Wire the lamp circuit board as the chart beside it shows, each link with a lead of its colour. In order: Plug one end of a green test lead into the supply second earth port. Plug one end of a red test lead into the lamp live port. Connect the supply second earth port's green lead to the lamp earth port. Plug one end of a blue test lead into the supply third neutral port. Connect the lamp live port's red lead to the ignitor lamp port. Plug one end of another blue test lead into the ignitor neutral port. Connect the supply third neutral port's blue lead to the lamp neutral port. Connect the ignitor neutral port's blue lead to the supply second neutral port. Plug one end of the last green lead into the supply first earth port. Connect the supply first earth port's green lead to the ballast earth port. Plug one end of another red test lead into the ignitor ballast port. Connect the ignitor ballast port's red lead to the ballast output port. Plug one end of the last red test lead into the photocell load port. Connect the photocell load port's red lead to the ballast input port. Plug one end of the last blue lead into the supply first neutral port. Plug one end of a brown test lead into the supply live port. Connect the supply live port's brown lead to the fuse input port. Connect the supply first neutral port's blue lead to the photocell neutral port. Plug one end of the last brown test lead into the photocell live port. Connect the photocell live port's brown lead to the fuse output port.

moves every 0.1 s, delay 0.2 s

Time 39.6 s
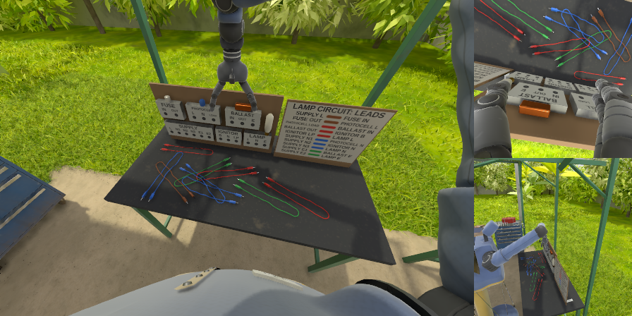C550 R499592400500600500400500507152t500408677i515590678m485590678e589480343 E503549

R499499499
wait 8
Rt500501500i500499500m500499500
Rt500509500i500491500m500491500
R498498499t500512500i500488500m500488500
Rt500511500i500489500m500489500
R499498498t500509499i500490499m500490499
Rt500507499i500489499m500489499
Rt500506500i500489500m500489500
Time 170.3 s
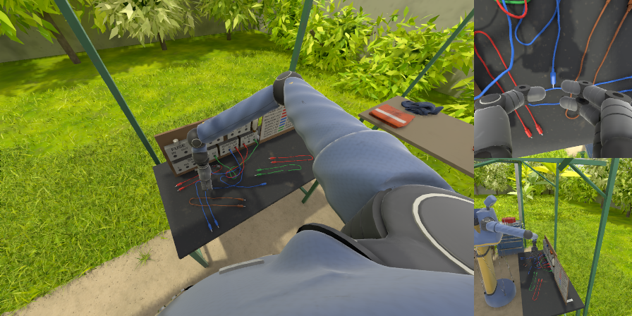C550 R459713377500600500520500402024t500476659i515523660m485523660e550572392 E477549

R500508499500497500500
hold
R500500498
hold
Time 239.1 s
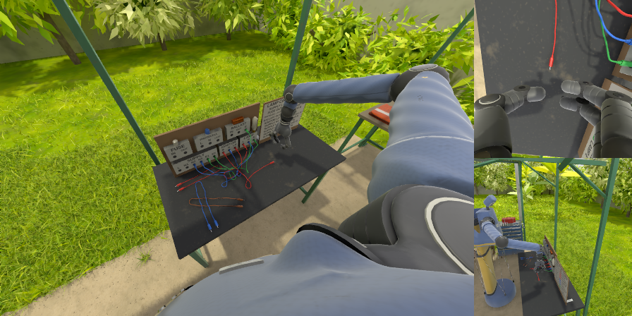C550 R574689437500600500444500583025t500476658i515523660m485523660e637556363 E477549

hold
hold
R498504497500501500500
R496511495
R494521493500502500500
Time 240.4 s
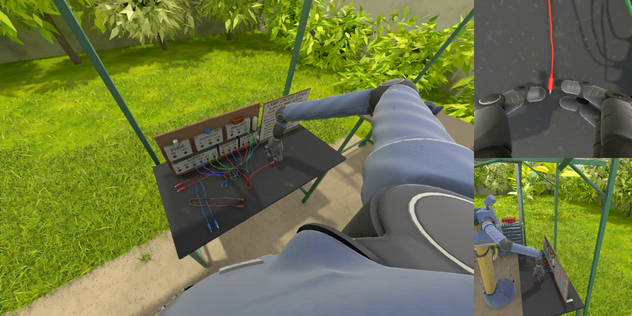C550 R566719430500600499454501589025t500476658i515523660m485523660e629570368 E477549

R497518497
R499513499
R500510499e493506503
R500505498
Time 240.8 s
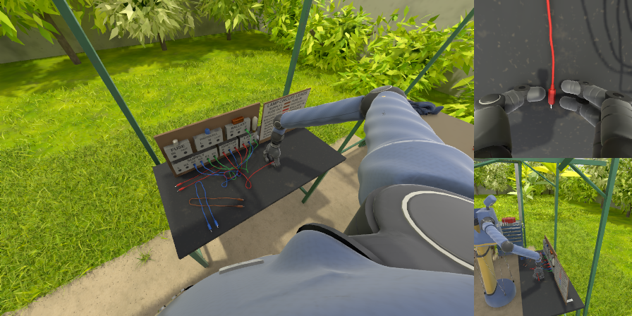C550 R565727429500600500456500590025t500476658i515523660m485523660e627575369 E477549

hold
hold
R499498499t500504500i500496500m500496500
R499497499t500505500i500495500
Rm500495500
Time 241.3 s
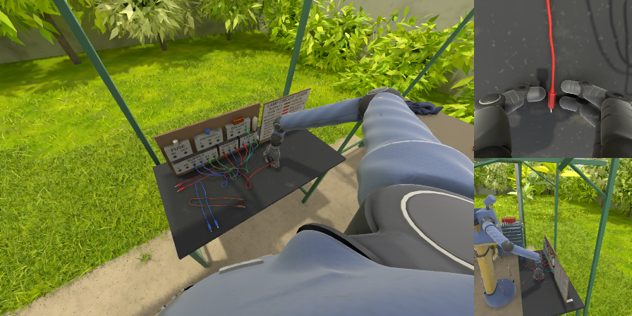C550 R565729429500600500456500590024t500476658i515523660m485523660e626575370 E477549

R500497499t500503500i500495500m500495500
Rt500503500i500495500m500495500
Ri500495500m500495500
Rt500503500i500495500m500495500
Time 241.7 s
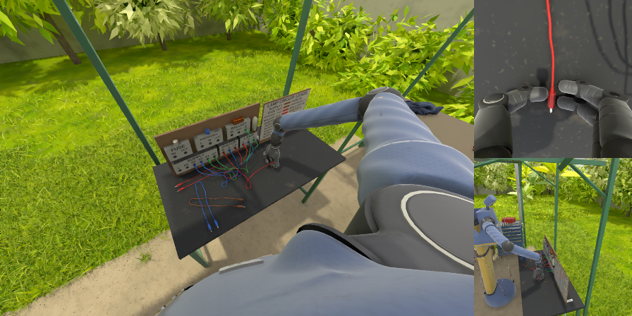C550 R565729429500600500455500590013t500481658i515517660m485517660e626575369 E477549

Rt500503500i500495500m500495500
Rt500504500i500495500m500495500
Rt500499500i500495500m500501500
Rt500503498i500498499m500497498
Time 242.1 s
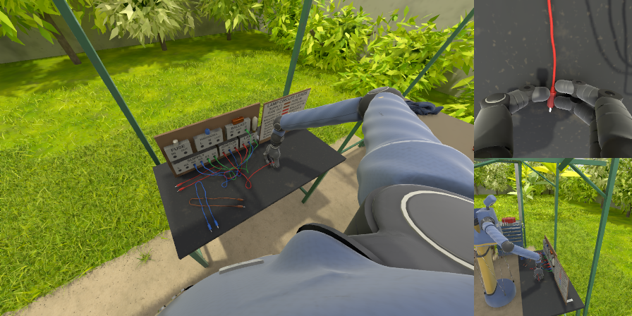C550 R565729429500600500455500590005t500484659i515511660m485512660e626575370 E477549

R499498498t500504498i500498498m500496498
hold
hold
hold
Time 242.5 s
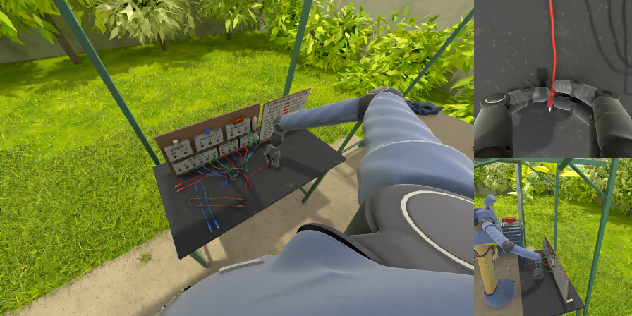C550 R565729429500600500455500590004t500484658i515510660m485511660e626575369 E477549

R500490499
R500482498
R502472495500498500500
R505465490500496500500
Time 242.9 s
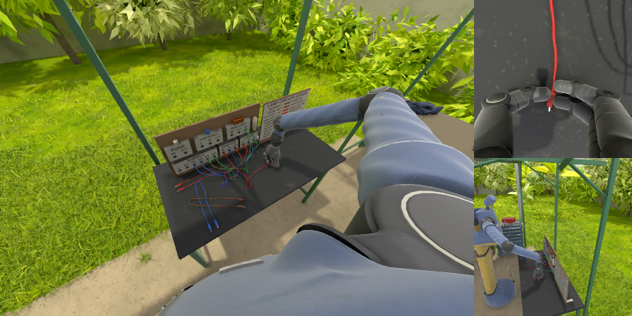C550 R565726429500600500455500590003t500485658i515510660m485511660e628574369 E477549

R508454484500493500500t500504498i500497499e521477489
R512448478499490499500t500505497i500496498m500496498e525475485
R510443477499486499500m500495498e524474484
R505440478498483499500t500506497i500495498
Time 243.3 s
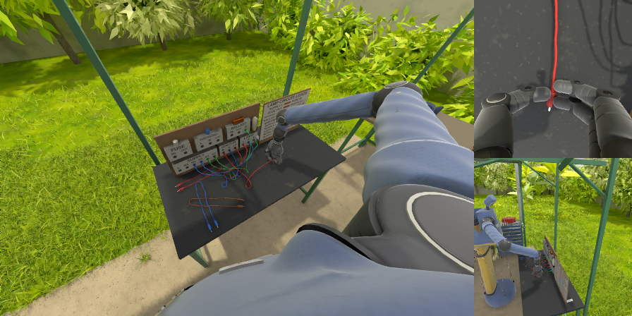C550 R567711424500600501449499586003t500485658i515510660m485511660e637564363 E477549

R493438485498478499500
R481441492498474498500t500507496i500495497m500494497
R468445501499470497500t500508496i500494497m500493497
R459449507499468497500e472478522
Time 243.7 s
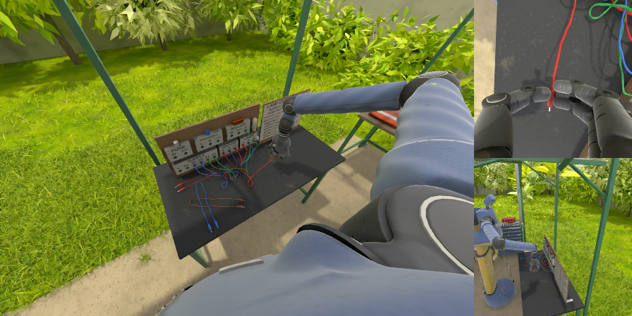C550 R567688418501600500428501569003t500485659i515509660m485511660e643556359 E477549

R451457511499464497500e463476528
R448465512499461497500t500509495i500493496m500492496e456480530
R446477511500460497500e455485529
R448489511500461497500t500510494i500492496m500491495e454489527
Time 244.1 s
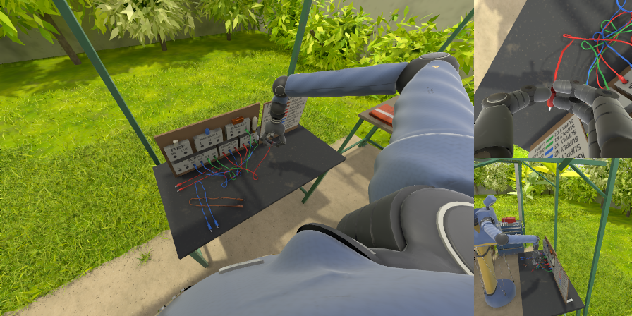C550 R551668421504600501404504527002t500485659i515509660m485511661e630546368 E477549

R450495511501463498500
R454499512501466498500
R460503514502473499500t500512493i500491495m500489494
R467508515501480499500
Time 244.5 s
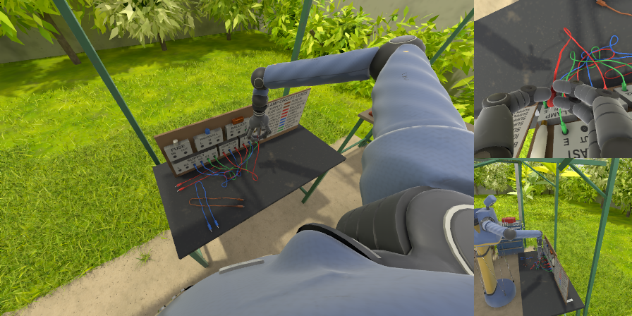C550 R530664427507600504404507473002t500485659i515509660m485511661e613541379 E477549

R476513518501488500500
R481517521t500513492i500490494m500488494e476510510
R487517519e480511508
R490515515e481510507
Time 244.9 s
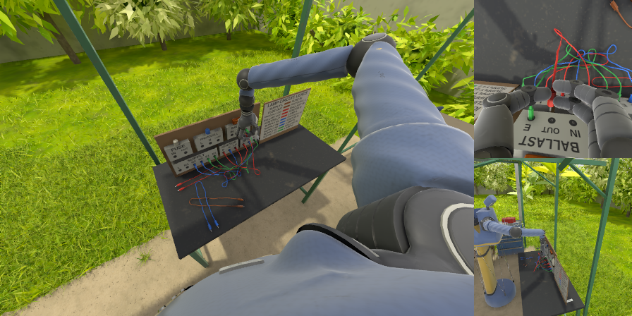C550 R518668435506600506414509450002t500486659i515509660m485511661e600544384 E477549

R494510509501500500500t500514491i500489493m500487493
R496504504
Rt500515490i500488493m500486492
R500499499
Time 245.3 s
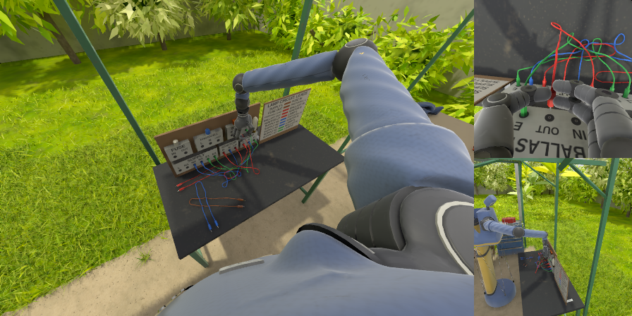C550 R515675441506600506414509449002t500486659i515509660m485511661e595546386 E477549

hold
Rt500517489i500487492m500485491
hold
hold
